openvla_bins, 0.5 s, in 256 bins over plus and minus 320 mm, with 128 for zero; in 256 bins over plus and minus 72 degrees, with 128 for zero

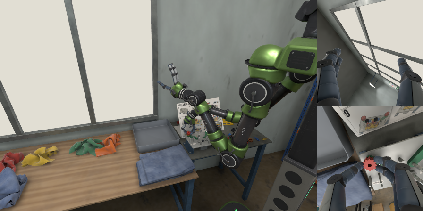R 240 216 1369, 2 89 45, 100 -4 4, 23, tips 0 -23 145, 12 17 146, -12 17 146. L 36 -177 993, -59 -79 19, -45 52 73, 126, tips 0 75 145, 12 -74 147, -12 -74 147. Base. Camera 924, -1 -89 -45

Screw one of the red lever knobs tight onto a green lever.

128 128 128 128 84 105 59 128 122 130 128 133 129 128 133 129 128 128 128 128 128 128 255 128 128 128 128 128 128 128 128 128 128 128 128
